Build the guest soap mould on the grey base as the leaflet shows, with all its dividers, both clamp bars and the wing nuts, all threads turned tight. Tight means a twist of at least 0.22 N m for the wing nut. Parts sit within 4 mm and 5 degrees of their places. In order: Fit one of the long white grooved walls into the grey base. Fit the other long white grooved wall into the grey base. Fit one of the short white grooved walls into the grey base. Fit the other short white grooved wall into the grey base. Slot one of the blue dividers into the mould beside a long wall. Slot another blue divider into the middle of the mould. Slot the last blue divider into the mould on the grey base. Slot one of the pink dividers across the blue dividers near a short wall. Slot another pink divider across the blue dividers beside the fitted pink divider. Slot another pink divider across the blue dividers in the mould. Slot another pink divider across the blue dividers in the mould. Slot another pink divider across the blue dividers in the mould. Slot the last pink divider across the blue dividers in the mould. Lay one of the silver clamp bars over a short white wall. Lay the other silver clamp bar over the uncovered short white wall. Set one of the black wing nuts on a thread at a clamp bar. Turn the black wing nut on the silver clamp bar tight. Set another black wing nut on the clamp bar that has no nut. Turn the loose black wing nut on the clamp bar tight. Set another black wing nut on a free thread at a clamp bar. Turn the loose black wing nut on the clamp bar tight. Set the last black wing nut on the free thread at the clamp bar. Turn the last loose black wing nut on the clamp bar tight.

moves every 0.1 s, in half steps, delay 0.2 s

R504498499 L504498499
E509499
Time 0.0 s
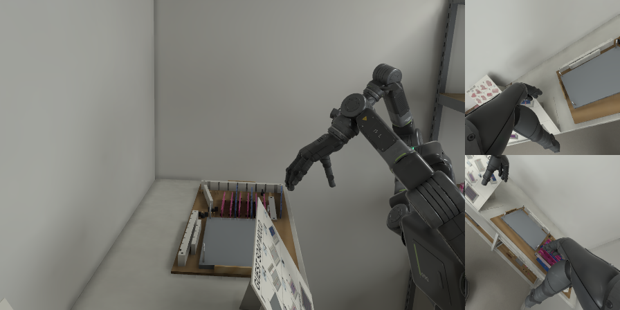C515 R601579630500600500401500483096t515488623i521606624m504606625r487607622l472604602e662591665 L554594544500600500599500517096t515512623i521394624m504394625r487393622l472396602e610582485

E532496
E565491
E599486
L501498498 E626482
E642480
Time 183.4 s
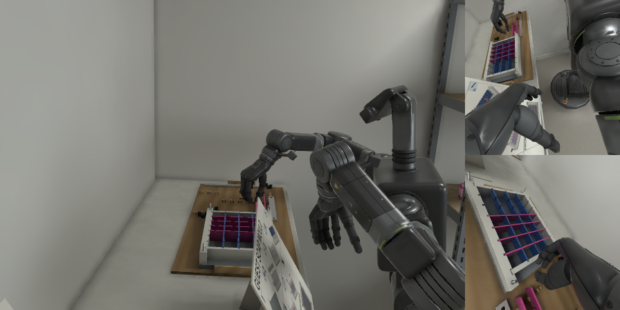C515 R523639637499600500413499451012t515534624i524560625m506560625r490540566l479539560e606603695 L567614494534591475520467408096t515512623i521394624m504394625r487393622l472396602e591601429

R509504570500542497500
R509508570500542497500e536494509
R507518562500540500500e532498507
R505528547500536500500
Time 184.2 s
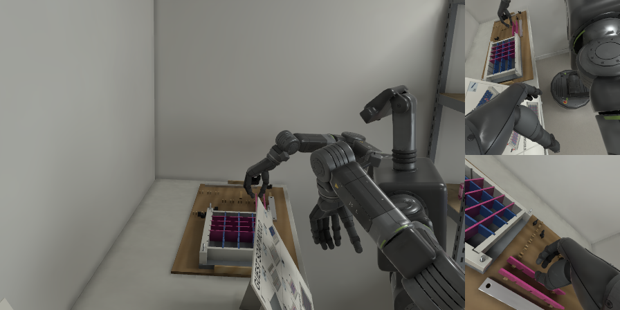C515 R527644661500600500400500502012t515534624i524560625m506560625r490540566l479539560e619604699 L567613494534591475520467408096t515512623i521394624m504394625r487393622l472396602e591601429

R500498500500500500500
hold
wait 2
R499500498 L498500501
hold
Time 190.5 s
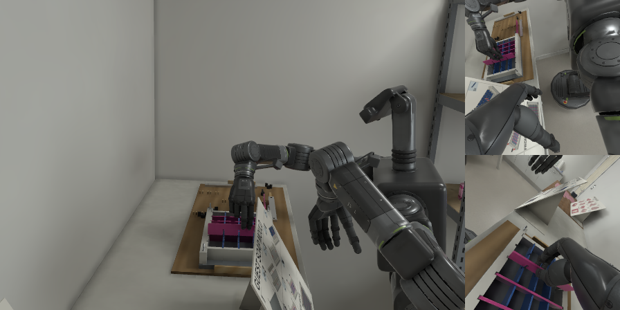C515 R514639579498600497495497400000t515539624i524554625m506554625r490543556l478542551e563607662 L566614494534591475520467408096t515512623i521394624m504394625r487393622l472396602e590601430

hold
R503498503
Re500492503
hold
L501498502
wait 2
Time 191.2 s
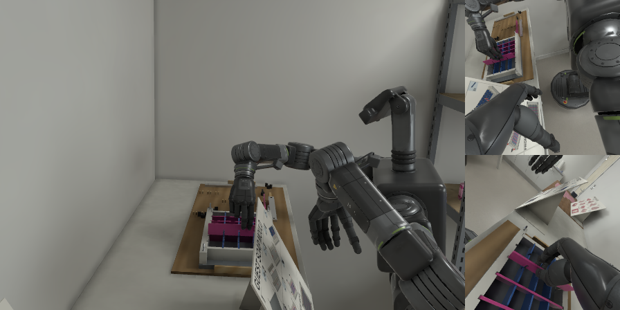C515 R515639579498600497496497400000t515539624i524554625m506554625r490543556l478542551e563606662 L566614494534591475520467408096t515512623i521394624m504394625r487393622l472396602e590602430

hold
R501500502
R501502502499500498500
R501506502
R503510500
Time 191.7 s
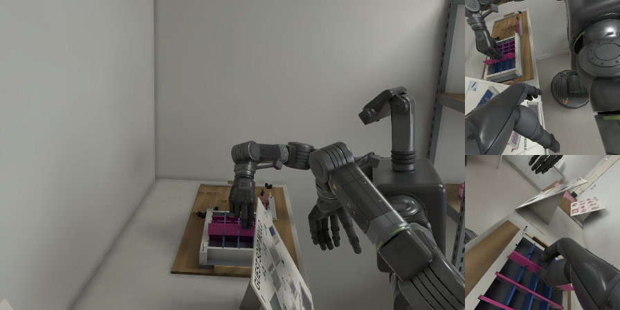C515 R514639579498600497496497400000t515539624i524554625m506554625r490543556l478542551e563606662 L566614494534591475520467408096t515512623i521394624m504394625r487393622l472396602e590602430

R503508500
hold
hold
R501510502
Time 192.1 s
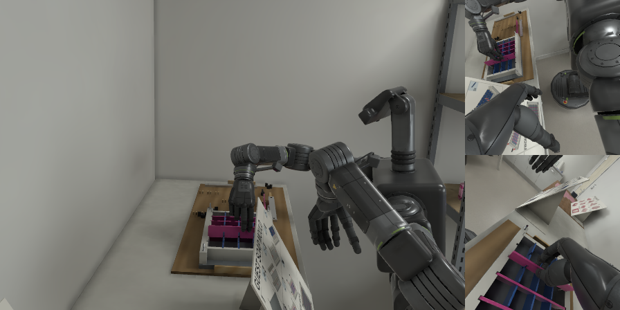C515 R515641579499600496496496400000t515539624i524554625m506554625r490543556l478542551e563607662 L566614494534591475520467408096t515512623i521394624m504394625r487393622l472396602e590602430

R501520502
R501526502
R501524502501502502500
R504522502
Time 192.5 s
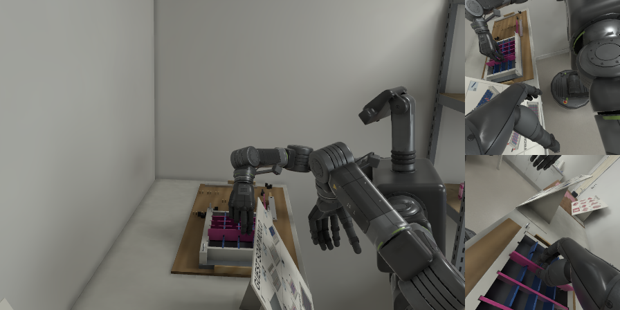C515 R514644579499600496495496400000t515539624i524554625m506554625r490543556l478542551e563609662 L566614494534591475520467408096t515512623i521394624m504394625r487393622l472396602e590602430

R504518502
R503512500
R501510502
hold
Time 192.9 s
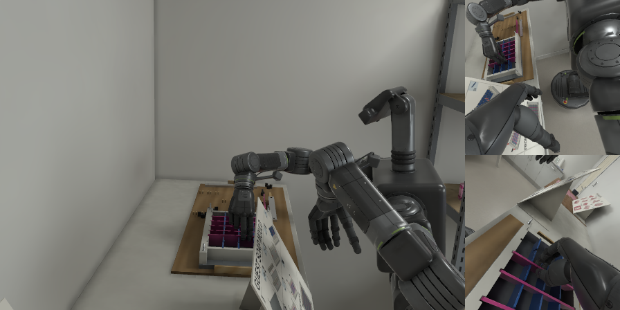C515 R515648579498600497495497400000t515539624i524554625m506554625r490543556l478542551e564611663 L566614494534591475520467408096t515512623i521394624m504394625r487393622l472396602e590602430

hold
Rt501509497i499496499m499495498
R501500502t500503499i500499499m500498499
Rt500499500i500501500m500501500
Rt500499500
Rt500498500i500502500m500502500
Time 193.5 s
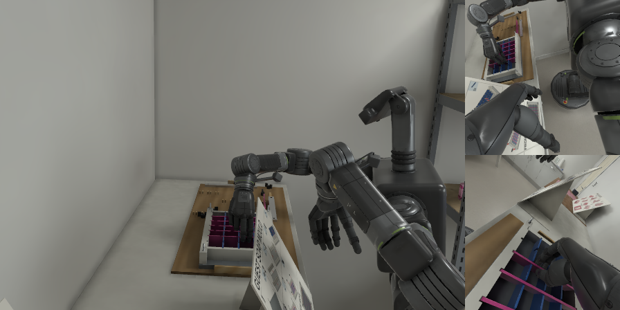C515 R515649579498600497495497400002t515538625i524555625m506555625r490543556l478542551e564612663 L566614494534591475520467408096t515512623i521394624m504394625r487393622l472396602e590602430

Rt500498500i500503500m500503500
Rt500495500i500506500m500506500r500499501l500499501
Rm500504500r500499502l501498504
Rm500503500r500498506l500499503
Rr500499504l501498505
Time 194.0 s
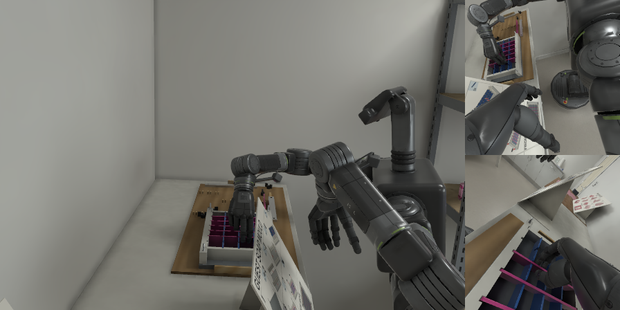C515 R514649579498600497495497400008t514535625i524558625m506559625r490543556l478542551e564612663 L566614494534591475520467408096t515512623i521394624m504394625r487393622l472396602e590602430

R503482503i499500500m500500501r500497504l500500503
R504454505500504500500m500499500r500498504l500500503
R507440521500514500500l500500502e512462518
R511450545500528500500e531462544
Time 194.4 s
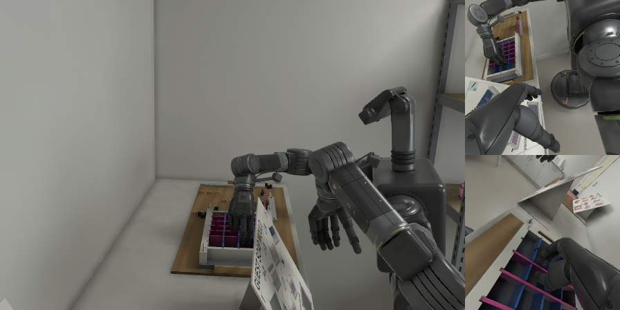C515 R515649579499600497495497400014t514533624i524561626m506561625r490541561l478540556e564611663 L566614494534591475520467408096t515512623i521394624m504394625r487393622l472396602e590602430

R516470570500538500500r500501501
R519484580500542500500r500501501l501500501
R518492581500542500500r500501501
R519496580502542499500
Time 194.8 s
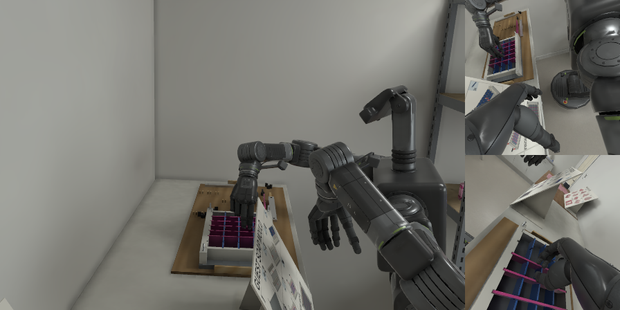C515 R516640586498600497479497402013t515532624i523561626m506560625r490539565l478540558e569605670 L566614494534591475520467408096t515512623i521394624m504394625r487393622l472396602e590601430

R519498580502542499500r500500501l500499501e563488557
R519498580502542499500e569484555
R518498581500542500500 Le496502501
R519498583500542500500
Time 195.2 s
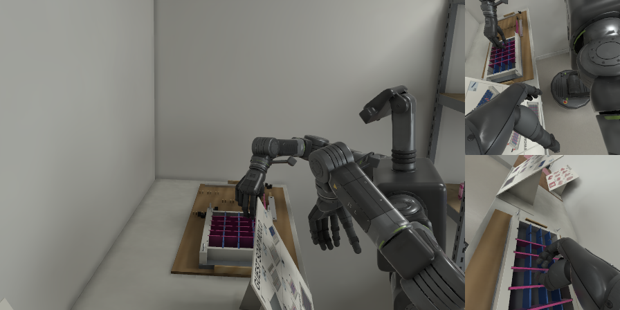C515 R520639602498600498452498413013t515532624i523561626m506560625r490540566l479540559e582603682 L566614494534591475520467408096t515512623i521394624m504394625r487393622l472396602e590601430

R519500583500540497500
R518498581500542497500
R517498580502542499500
R518500581502542499500
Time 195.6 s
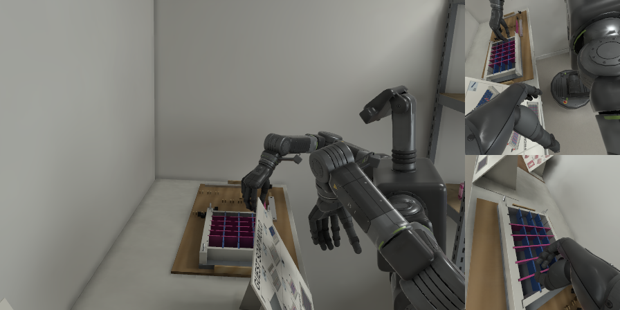C515 R524639618498600499429498430013t515532624i523561626m506560625r490540566l479539560e596602691 L567614494534591475520467408096t515512623i521394624m504394625r487393622l472396602e590602430

R518498581502540499500
R518498581502542499500
R518500581500542497500e558498517
R518502581499542498500e558498514
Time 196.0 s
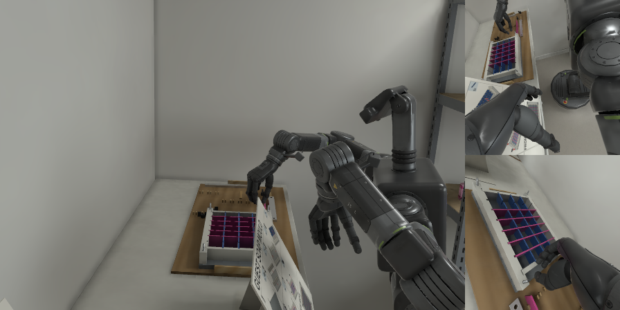C515 R528639634499600500412499453013t515532624i523561626m506560625r490540566l479539560e609603696 L567614494534591475520467408096t515512623i521394624m504394625r487393622l472396602e590602430

R518504581500542500500
R517508580502542499500
R515520568502538499500
R511532554500532497500
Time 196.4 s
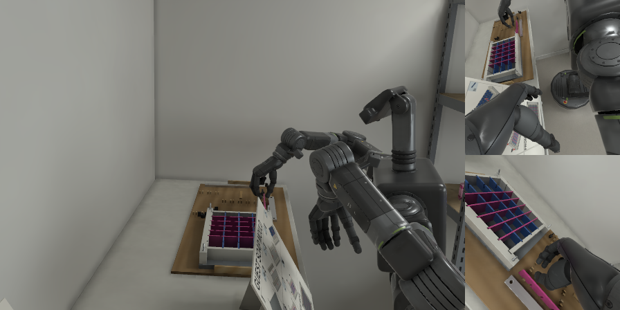C515 R532639650499600500402499480013t515532624i523561626m506560625r490540566l479539560e621603699 L567614494534591475520467408096t515512623i521394624m504394625r487393622l472396602e590602430

R508532532500522500500
R501518514500512500500
R500504503
hold
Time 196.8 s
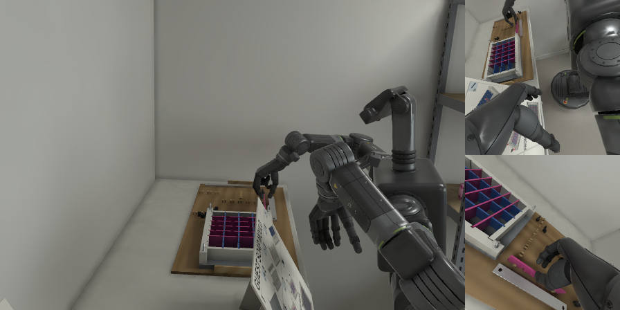C515 R535644661500600500400500502013t515532624i523561626m506560625r490540566l479539560e627605700 L567614494534591475520467408096t515512623i521394624m504394625r487393622l472396602e590602430

hold
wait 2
R497500500
hold
hold
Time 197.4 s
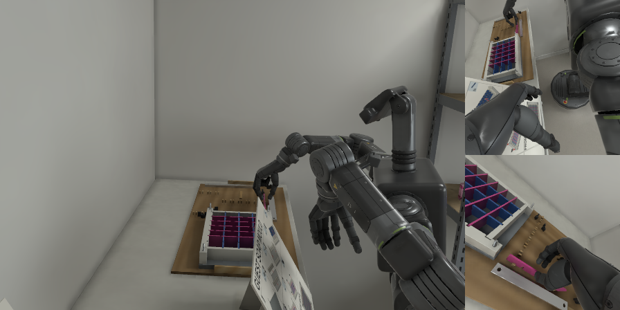C515 R535645661500600500400500504013t515532624i523561626m506560625r490540566l479539560e627605700 L567614494534591475520467408096t515512623i521394624m504394625r487393622l472396602e590602430

hold
R500510500
R500522500
R500530500
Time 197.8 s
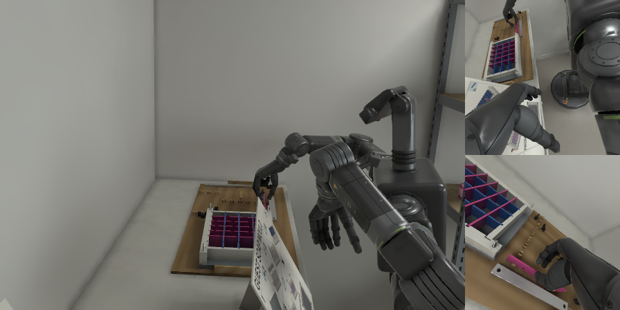C515 R535645661500600500400500504013t515532624i523561626m506560625r490540566l479539560e627605700 L567614494534591475520467408096t515512623i521394624m504394625r487393622l472396602e590602430

R500528500
R500522500
R500516500t500503500i500497500m500497500
R500508500t500506500i500495500m500495500
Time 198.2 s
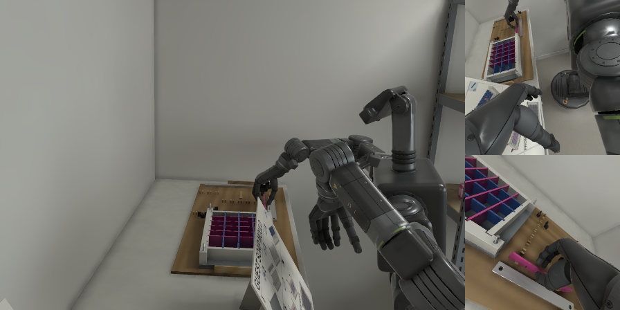C515 R535651661500600500400500504013t515532624i523561626m506560625r490540566l479539560e627606700 L567614494534591475520467408096t515512623i521394624m504394625r487393622l472396602e590602430

R500504500i500494500m500495500
Rt500505500i500494500m500495500
Rt500505500i500494500m500495500
Rt501502499i500498499m500499499
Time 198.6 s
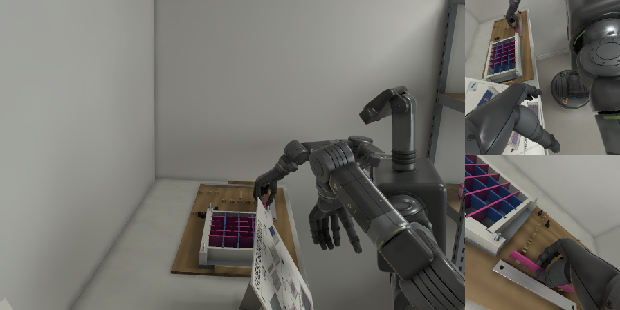C515 R535652661500600500400500504003t515538625i523556626m506556625r490540566l479539560e627607700 L567614494534591475520467408096t515512623i521394624m504394625r487393622l472396602e590602430

Rt501507497i499497498m500498498r500500499l500500499
Rt502512495i499496497m499497497r500500497l501500497
Rt501513496i499495498m499495498
Ri499494498r500500497l501501497
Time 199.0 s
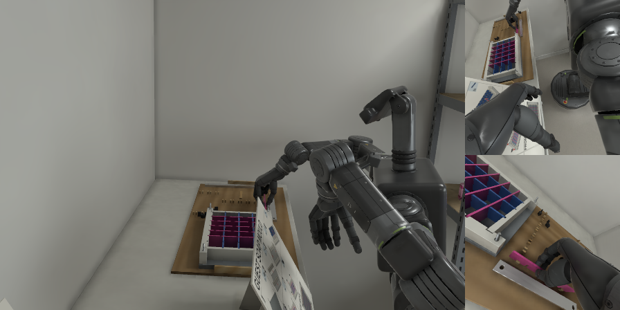C515 R535653661500600500400500504001t515539624i524554625m507554625r490540566l479539559e627607700 L567614494534591475520467408096t515512623i521394624m504394625r487393622l472396602e590602430

R500488500t501511496m500495498r500500497l501500497
R500468500r500500497l500500498
R500440500500498500500r500500497l500500498
R500414500500496500500
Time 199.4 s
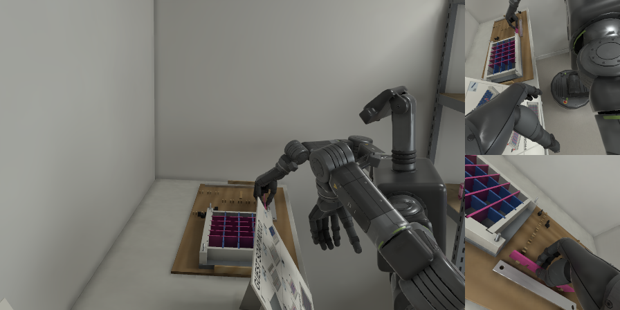C515 R535651661500600500400500504000t515540624i524554626m506554625r490540562l479539555e627607700 L567614494534591475520467408096t515512623i521394624m504394625r487393622l472396602e590602430

R496410485500488500500r500501497l500501498e486472499
R492426462500476500500
R489450439500464500500
R486468426500460500500r499501499l500501498
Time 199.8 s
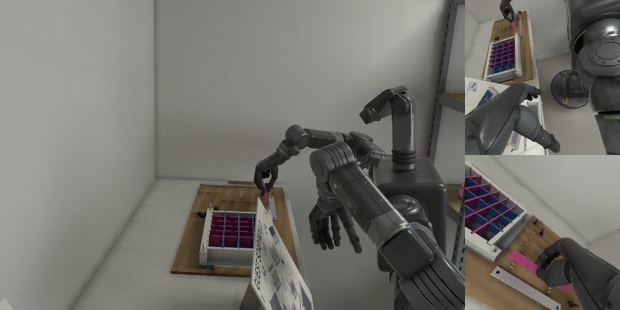C515 R534636659499600500400499499000t515540624i524554625m506554625r491540558l479540553e626603700 L567614494534591475520467408096t515512623i521394624m504394625r487393622l472396602e590602430

R483480420500460500500
R482486416498462501500
R484492415498462501500r500501499l500501499
R485494416498460501500e442490480
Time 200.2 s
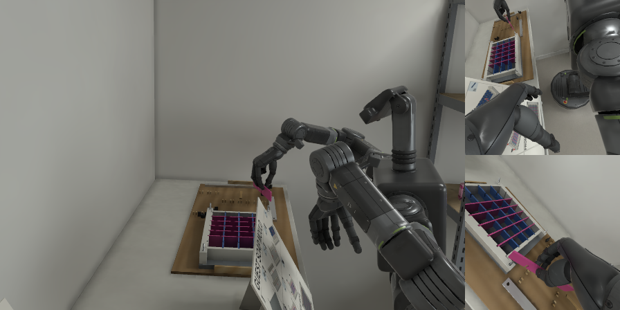C515 R531630645500600500404500472000t515540624i524554625m506554625r490541557l478541551e617600698 L567614494534591475520467408096t515512623i521394624m504394625r487393622l472396602e590602430

R485496416500460503500e444490479
R484498417500460503500e440492474
R485498416498460501500e436496470
R485500416498460501500
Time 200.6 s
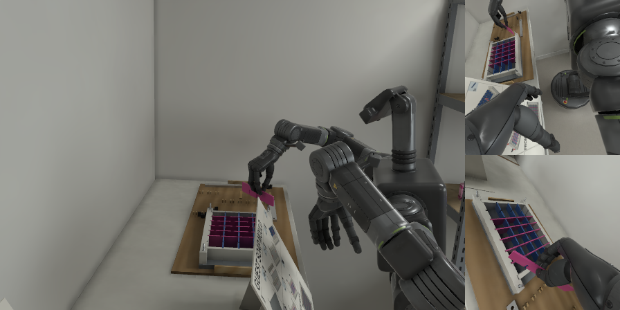C515 R527629626498600500416498445000t515540624i524554625m506554625r490542556l478542550e602598693 L567614494534591475520467408096t515512623i521394624m504394625r487393622l472396602e590602430

R484498417498462501500
R484500417498460501500
R486498418498460501500
R486498418498460501500e435502450
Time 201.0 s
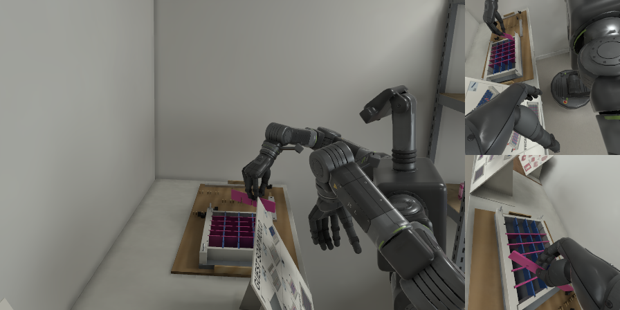C515 R524629611498600499432498427000t515540624i524554625m506554625r490542556l478542550e592598689 L566614494534591475520467408096t515512623i521394624m504394625r487393622l472396602e590601430

R485500416498462501500e437500446
R484500417498462501500
R486502418498460501500
R488504419497460500500
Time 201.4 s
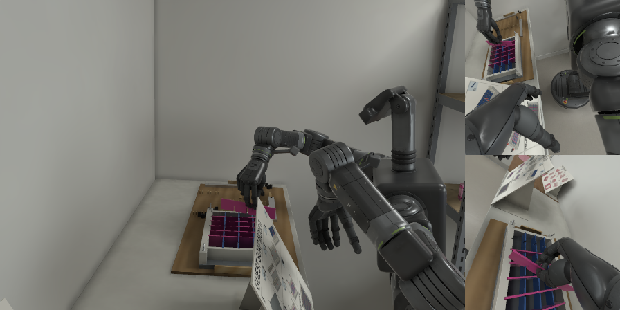C515 R519629592498600498457497410000t515540624i524554625m506554625r490542556l478542550e575599676 L566614494534591475520467408096t515512623i521394624m504394625r487393622l472396602e590602430

R486510421497460500500
R485516422498462501500e449514423
R488524432498466501500e460516432
R493534451498470501500
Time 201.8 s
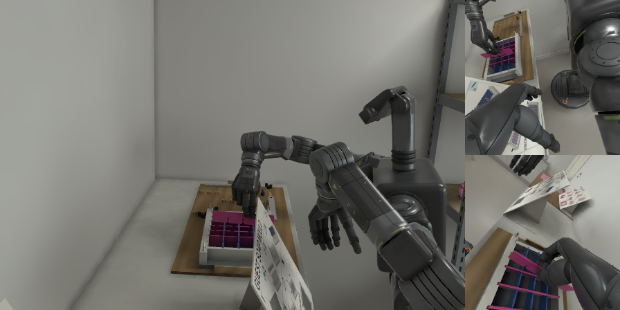C515 R516631578499600496480496402000t515540624i524554625m506554625r490542556l478542550e566601666 L566614494534591475520467408096t515512623i521394624m504394625r487393622l472396602e590602430

R498532476498480501500
R499516493
R500502500498498501500
hold
